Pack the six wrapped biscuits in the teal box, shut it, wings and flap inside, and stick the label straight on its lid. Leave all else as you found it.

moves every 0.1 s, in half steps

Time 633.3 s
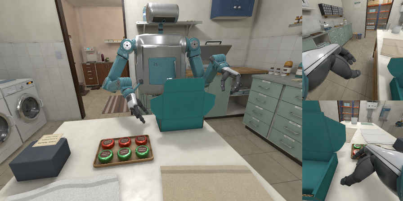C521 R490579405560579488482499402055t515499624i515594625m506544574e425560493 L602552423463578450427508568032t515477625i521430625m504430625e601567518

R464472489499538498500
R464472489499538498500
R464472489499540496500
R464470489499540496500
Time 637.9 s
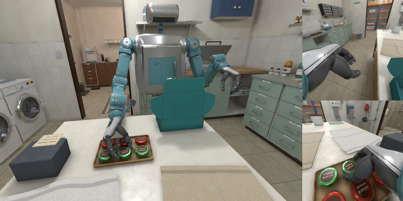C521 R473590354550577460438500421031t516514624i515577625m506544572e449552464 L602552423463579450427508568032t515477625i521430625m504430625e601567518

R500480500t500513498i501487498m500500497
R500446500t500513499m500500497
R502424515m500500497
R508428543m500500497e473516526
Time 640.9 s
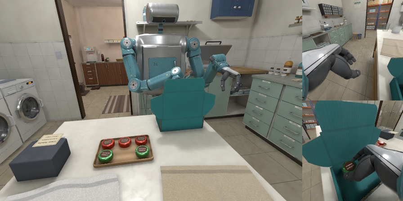C521 R546571412547576456432500427030t515515625i515576625m506544563e476558475 L602552423463578450427508568032t515477625i521430625m504430625e601567518

R498502500
hold
hold
hold
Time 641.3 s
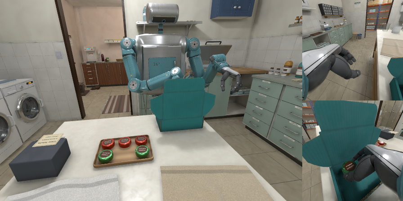C521 R546572412547576456432500427030t515515625i515576625m506544563e476559475 L602552423463579450427508568032t515477625i521430625m504430625e601567518

R507534489e494490482
R516566479e490478467
R514574477e493476463
R510562484e497478470
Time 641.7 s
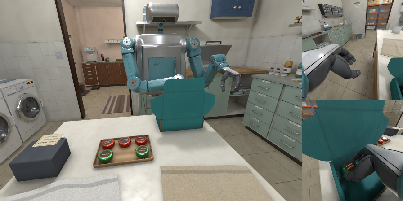C521 R549584408547576456432500427030t515515625i515576625m506544563e474555470 L602552423463579450427508568032t515477625i521430625m504430625e601567518

R506550491e500484477
R505536495e500486482
R502522499e500492490
hold
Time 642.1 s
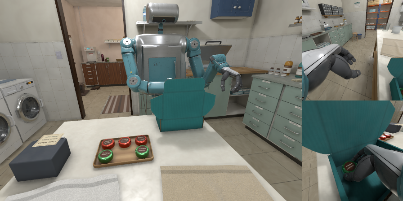C521 R550590407547576456432500427030t515515625i515576625m506544563e475552466 L602552423463578450427509568032t515477625i521430625m504430625e601567518

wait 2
Rt501506499i501494499
Rt501500500i500499500
Rt500499500i500501500
Rt500499500i500502500
Rt500498500i500502500
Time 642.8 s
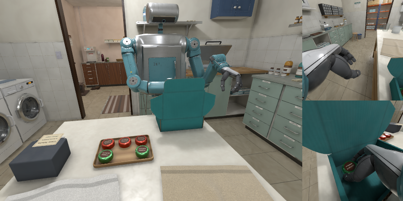C521 R550590407547576456432500427034t515512625i515579625m506544563e474552467 L602552423463579450427508568032t515477625i521430625m504430625e601567518

Rt500498500i500502500
Rt500494500i500506500m500499504
Rt500496500m500499507
Rm500500508
Rm500500506
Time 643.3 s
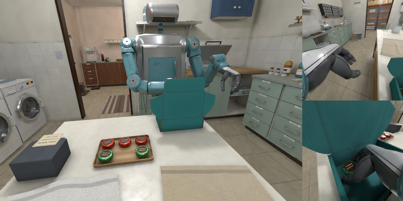C521 R550590407547576456432500427041t515508625i515584625m506543570e474552467 L602552423463579450427508568032t515477625i521430625m504430625e601567518

R495484503i500501500m500500504
R489454510m500500503
R477426517
R462414521e462492480
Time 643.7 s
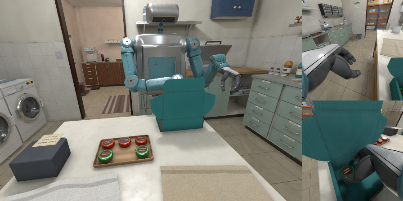C521 R546580410548576456432500427041t515508625i515585625m506543574e471552465 L602552423463578450427508568032t515477625i521430625m504430625e601567518

R439428514500498500500e441492479
R414458499e415496487
R394482488500496502500e395498499
R386492486500494502500e386494504
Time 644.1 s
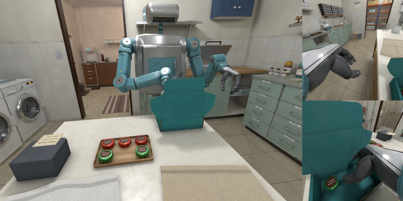C521 R528571410548576457434500425041t515508625i515585625m506543574e455551463 L602552423463578450427508568032t515477625i521430625m504430625e601567518

R388496486e384486510
R388496484500496500500
R389494483502496500500
R388494484502494500500e390464528
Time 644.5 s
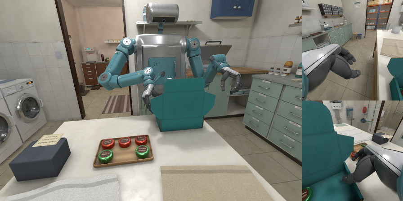C521 R504570407550577459436500423041t515508625i515585625m506543574e431547467 L602552423463578450427508568032t515477625i521430625m504430625e601567518

R392496477500494500500e396454530
R395498466500494500500e406448530
R409498444500494500500e431450520
R429500422500496500500e462460503
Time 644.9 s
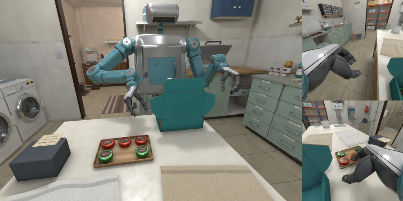C521 R484570398551577462440500420041t515508625i515585625m506543574e412537472 L602552423463578450427509568032t515477625i521430625m504430625e601567518

R454502404500496500500e494474482
R475506393500494500500e518486468
R493508389e540496456
R503512389500496500500e554498450
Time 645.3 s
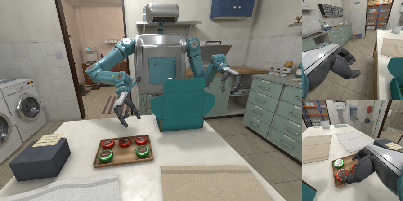C521 R479571376553577464443501418041t515508625i515585625m506543574e414533466 L602552423463579450427509568032t515477625i521430625m504430625e601567518

R518522395500496500500e567502447
R538536404498494500500e583506449
R540536432498496501500
R524520469
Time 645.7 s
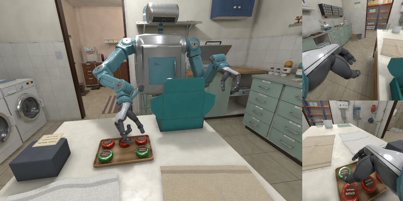C521 R485577359554577465446500416041t515508625i515585625m506543574e429534456 L602552423463579450427509568032t515477625i521430625m504430625e601567518

hold
hold
R502502500
R504504499
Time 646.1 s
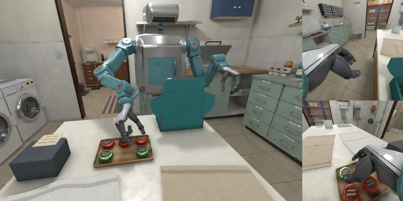C521 R485577359554577465445500416041t515508625i515585625m506543574e430534456 L602552423463579450427508568032t515477625i521430625m504430625e601567518

R507518496
R510532494
R512542493
R512542493
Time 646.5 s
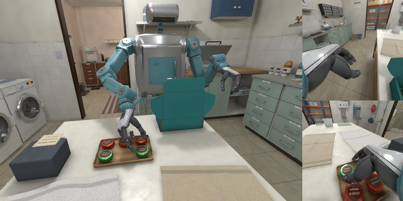C521 R487584358554577465446500416041t515508625i515585625m506543574e434536456 L602552423463579450427508568032t515477625i521430625m504430625e601567518

R512542493
R512538493
R507524496
hold
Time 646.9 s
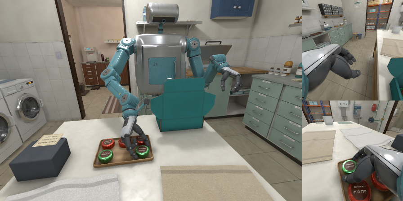C521 R489591356554577465446500416041t515508625i515585625m506543574e440539455 L602552423463579450427508568032t515477625i521430625m504430625e601567518

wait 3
Rt500502500i500497500
R500500500t500504500i500494500
hold
Rt500504500i500495500
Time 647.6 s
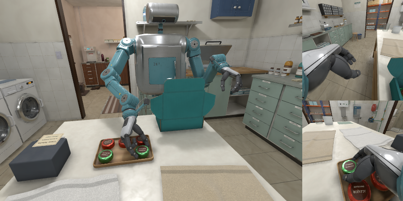C521 R489590356554577465445500416035t515511625i515580625m506543574e440539455 L602552423463579450427508568032t515477625i521430625m504430625e601567518

Rt500503500i500495500
Rt500503500i500495500
Rt500501500i500498500
Rt500506499i501495499m500500498
Rt500510499i501490499m500500497
Rt500511499i501489499m500500497
R500494500t500513499i501488499m500500497
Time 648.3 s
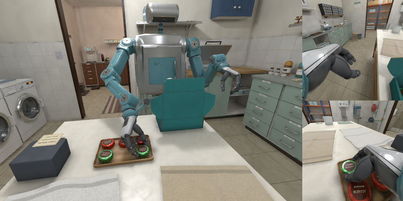C521 R489590356554577465445500416031t515514624i515576625m506543571e440539455 L602552423463579450427508568032t515477625i521430625m504430625e601567518

R500464500i501488498m500500497
R498430501t501514499i501487498m500500497e467474492
R491416518m500500497e449470500
R485424542500502500500
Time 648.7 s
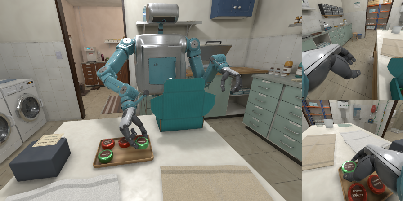C521 R489579358554577464445499416030t515515625i515576625m506543568e434535455 L602552423463578450427508568032t515477625i521430625m504430625e601567518

R486446571500504498500t501513498m500500497
R491470595502504500500
R496488608502504500500m500500497e441508545
R499494611500506500500e448508545
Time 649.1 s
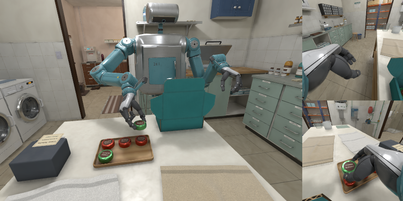C521 R487571376552577463442500418030t515515625i515576625m506543565e421536462 L602552423463578450427508568032t515477625i521430625m504430625e601567518

R500498614e456510545
R503498612502504499500m500501499e465512543
R514496611502506499500e479514534
R530498604500506500500e500524523
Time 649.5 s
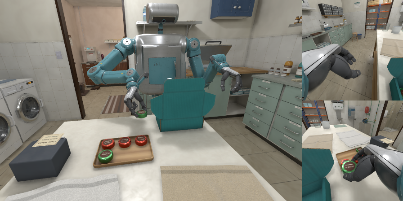C521 R488570399551576461439500421030t515515624i515576625m506544563e413538471 L602552423463578450427508568032t515477625i521430625m504430625e601567518

R558502582500506500500e538538503
R584504558502506500500e574550484
R604506530502506500500e602550470
R611506509500506500500e615540467
